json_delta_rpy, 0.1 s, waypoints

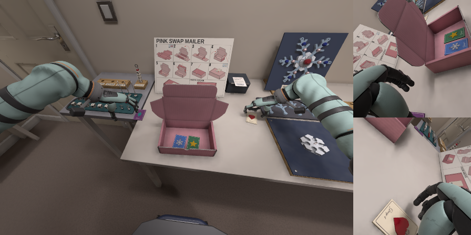R 638 -316 28, 0 0 -100, 28 96 0, 40, tips 13 3 97, 13 75 98, 5 36 62. L 500 240 138, 0 0 -100, -62 78 0, 68, tips 12 1 105, 18 -79 105, 3 -79 105. Base. Camera 219 9 466, 64 8 -76, 10 -99 -3

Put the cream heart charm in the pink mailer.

{"right": {"position": {"x": 1.4, "y": -1.4, "z": -10.0}, "rotation": {"roll": -0.1, "pitch": 0.0, "yaw": 0.0}, "thumb": {"thumb_x": 0.0, "thumb_y": -0.1, "thumb_z": 0.0}, "index": {"index_x": 0.2, "index_y": 0.4, "index_z": 0.5}, "middle": {"middle_x": 0.0, "middle_y": 0.0, "middle_z": 0.1}}, "left": {"position": {"x": 0.2, "y": 0.4, "z": -0.2}, "rotation": {"roll": 0.1, "pitch": -0.2, "yaw": 0.0}, "grip": 0.83, "thumb": {"thumb_x": 0.3, "thumb_y": -1.4, "thumb_z": 0.0}, "index": {"index_x": 0.6, "index_y": 1.5, "index_z": 0.4}, "middle": {"middle_x": 0.0, "middle_y": 0.6, "middle_z": 0.0}}, "base": {"forward": 0.0, "left": 0.2, "turn_left": 0.0}}
